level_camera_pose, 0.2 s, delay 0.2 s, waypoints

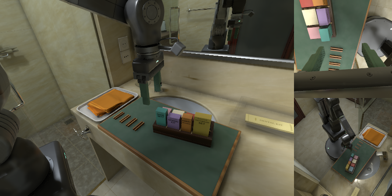R -5 229 401, 1 100 0, -44 1 -90, 76. Camera 463, -5 52 85, 100 10 0
R499557350501600500456501410076

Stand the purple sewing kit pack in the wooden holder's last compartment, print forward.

R487553346500600500456500410110
